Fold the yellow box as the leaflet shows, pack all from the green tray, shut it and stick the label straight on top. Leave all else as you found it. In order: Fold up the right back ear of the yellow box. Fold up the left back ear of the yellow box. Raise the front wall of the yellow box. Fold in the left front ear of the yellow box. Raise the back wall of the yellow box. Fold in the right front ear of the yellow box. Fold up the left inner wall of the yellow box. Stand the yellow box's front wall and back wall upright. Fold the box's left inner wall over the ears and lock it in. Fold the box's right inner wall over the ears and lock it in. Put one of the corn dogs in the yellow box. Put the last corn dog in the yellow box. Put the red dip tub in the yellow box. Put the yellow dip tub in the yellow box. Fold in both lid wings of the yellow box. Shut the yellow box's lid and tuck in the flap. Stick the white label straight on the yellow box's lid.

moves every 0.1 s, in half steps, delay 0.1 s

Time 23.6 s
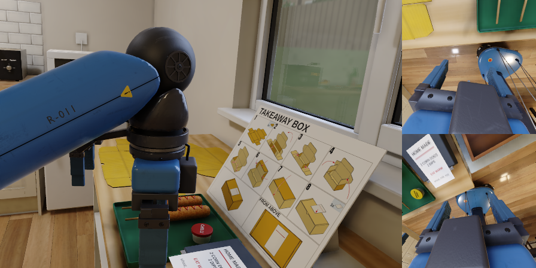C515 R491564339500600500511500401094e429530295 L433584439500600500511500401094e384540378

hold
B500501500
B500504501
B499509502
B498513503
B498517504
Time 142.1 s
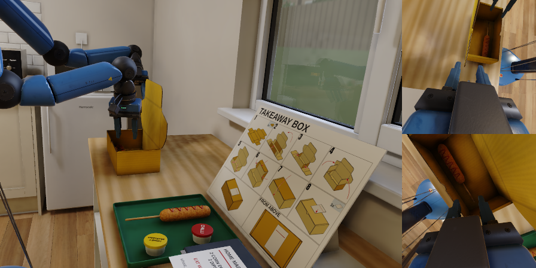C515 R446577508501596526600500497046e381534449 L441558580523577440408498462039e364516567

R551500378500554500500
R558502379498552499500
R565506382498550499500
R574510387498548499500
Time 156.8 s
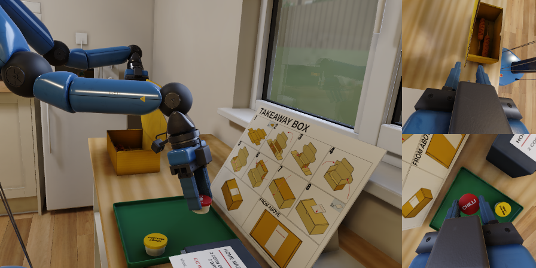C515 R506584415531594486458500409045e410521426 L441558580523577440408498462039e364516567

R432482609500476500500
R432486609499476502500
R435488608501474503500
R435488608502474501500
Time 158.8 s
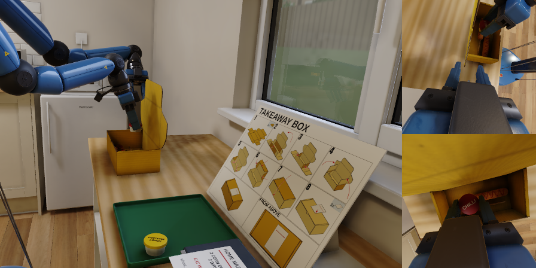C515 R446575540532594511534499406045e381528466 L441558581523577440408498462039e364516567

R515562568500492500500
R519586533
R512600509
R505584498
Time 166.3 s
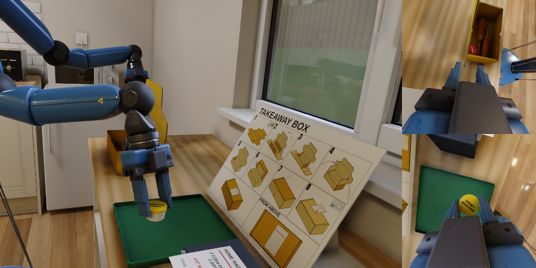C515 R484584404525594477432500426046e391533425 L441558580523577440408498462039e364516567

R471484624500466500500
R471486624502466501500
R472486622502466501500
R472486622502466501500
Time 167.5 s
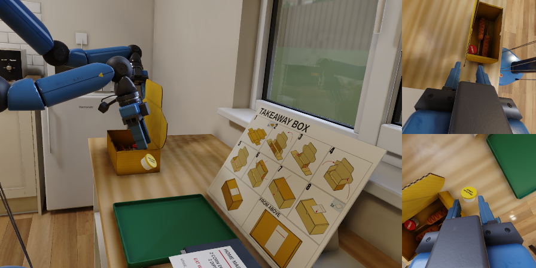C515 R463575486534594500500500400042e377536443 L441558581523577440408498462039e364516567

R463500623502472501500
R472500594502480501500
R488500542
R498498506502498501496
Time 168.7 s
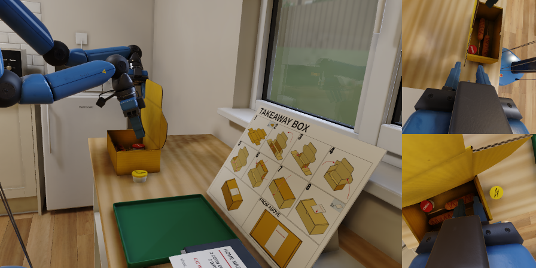C515 R457575509533594506518500402022e379534452 L441558581523577440408498462039e364516567

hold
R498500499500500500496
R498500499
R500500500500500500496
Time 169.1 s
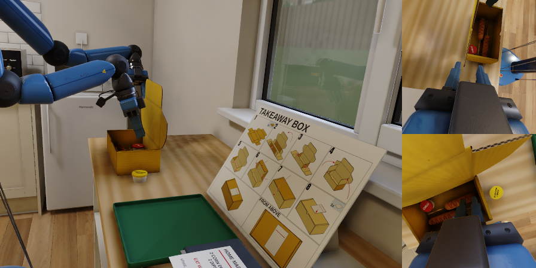C515 R457575509533594506518500402014e379534452 L441558581523577440408498462039e364516567

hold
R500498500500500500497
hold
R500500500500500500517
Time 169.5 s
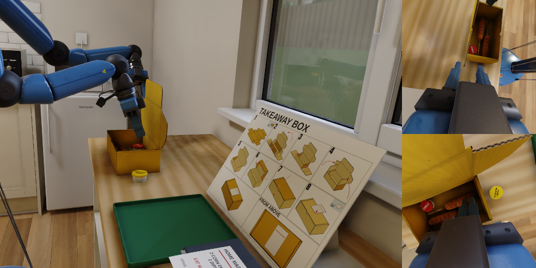C515 R457575509533594506518500402005e379534452 L441558581523577440408498462039e364516567

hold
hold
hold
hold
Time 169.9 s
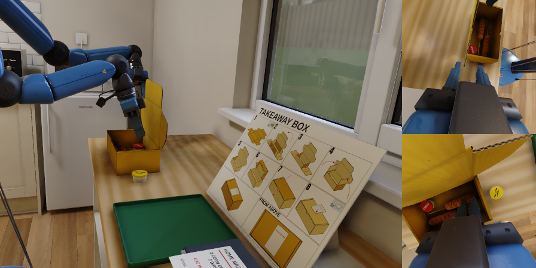C515 R457575509533594506518500402017e379534452 L441558581523577440408498462039e364516567

R498498499
R498498499500500500521
R501500498500498500500
R501500496500494500524
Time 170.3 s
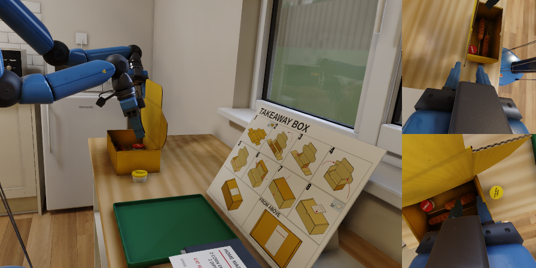C515 R457575509533594506518500402042e379534452 L441558581523577440408498462039e364516567

R502500484500476500500
R506502468500454500500
R510504452500432500500
R510504442500418500500
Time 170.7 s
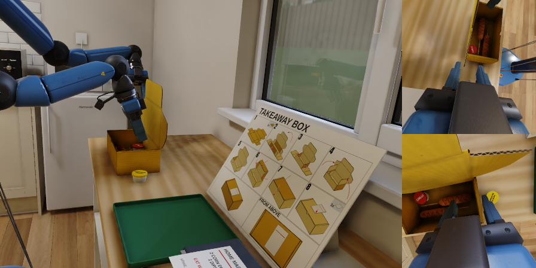C515 R458575504531594514542500409059e378535449 L441558581523577440408498462039e364516567

R510504440502412501500
R510510442500414500500
R507534449501428498500
R504554463501446498500
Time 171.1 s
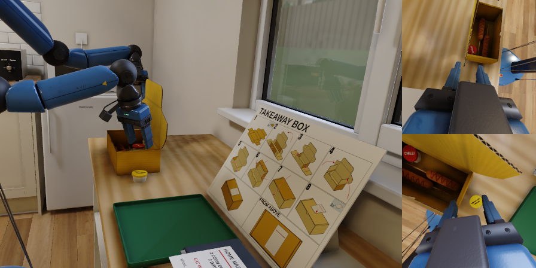C515 R460578491516594530588500452059e378536441 L441558580523577440408498462039e364516567

R502540479500470500500
hold
R500500500
hold
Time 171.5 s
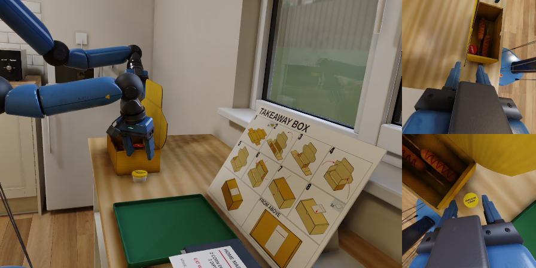C515 R461585487510594533595500470059e380536439 L441558581523577440408498462039e364516567

hold
hold
R501528498498500499500
R500556496
R500566496
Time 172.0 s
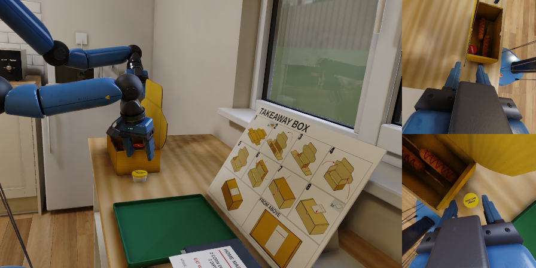C515 R461587487510594532595500470059e380536439 L441558581523577440408498462039e364516567

R500560496
R501544498
R500526500
R498510499
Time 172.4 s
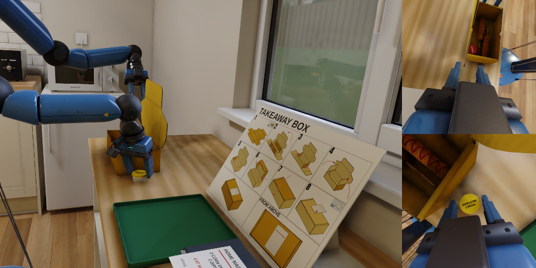C515 R461600486510594532595500470059e380536439 L441558581523577440408498462039e364516567

R498502499
hold
R500500500500500500496
hold
hold
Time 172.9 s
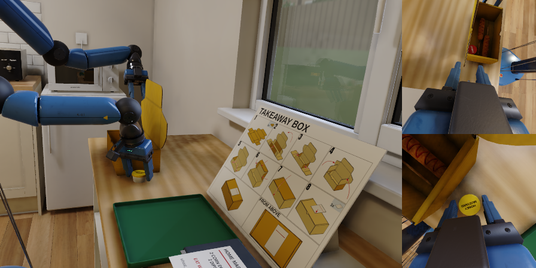C515 R461601486511594532595500470059e380536439 L441558581523577440408498462039e364516567

hold
R500498500500500500496
hold
R500498500500500500496
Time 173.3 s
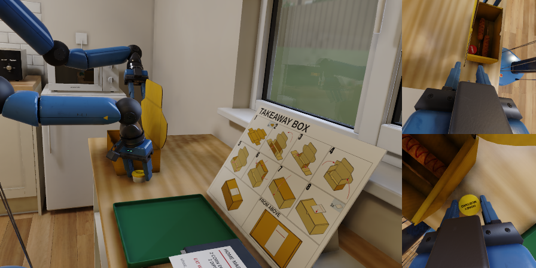C515 R461601486510594532595500470051e380536439 L441558581523577440408498462039e364516567

hold
R498500499500500500496
hold
R500496500500500500496
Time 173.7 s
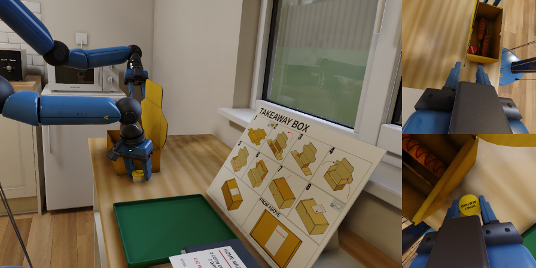C515 R461601486510594532595500470046e380536439 L441558581523577440408498462039e364516567

R500478500
R500456500
R500434500500500500506
R500422500
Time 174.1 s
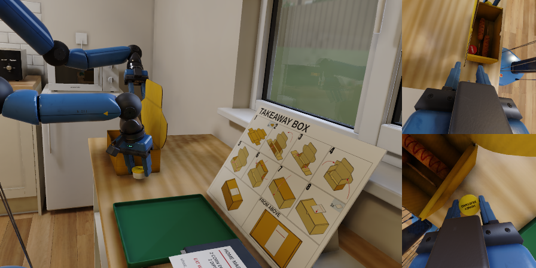C515 R461597486511594532595500470046e380536439 L441558581523577440408498462039e364516567

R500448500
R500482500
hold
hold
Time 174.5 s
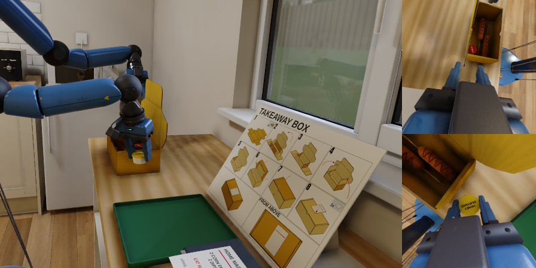C515 R461586486511594532595500470045e380536439 L441558581523577440408498462039e364516567

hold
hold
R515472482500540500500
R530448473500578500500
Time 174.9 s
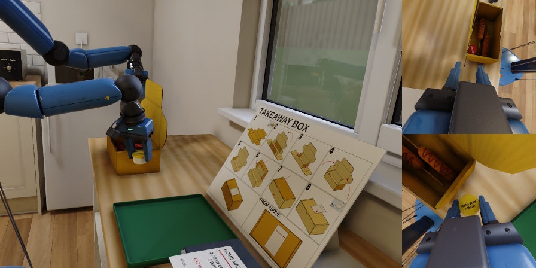C515 R461585486512594532594500466045e380536439 L441558581523577440408498462039e364516567

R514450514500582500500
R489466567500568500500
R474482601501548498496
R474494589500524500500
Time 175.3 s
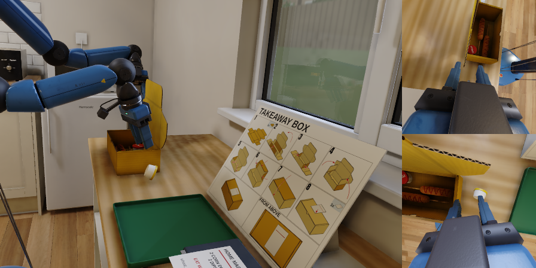C515 R462576492527594521561500421042e378536442 L441558580523577440408498462039e364516567

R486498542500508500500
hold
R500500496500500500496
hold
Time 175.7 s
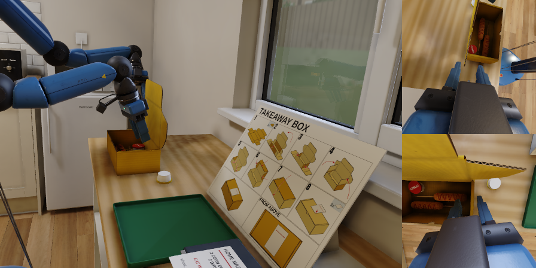C515 R460575501529594519556499417034e378536446 L441558581523577440408498462039e364516568

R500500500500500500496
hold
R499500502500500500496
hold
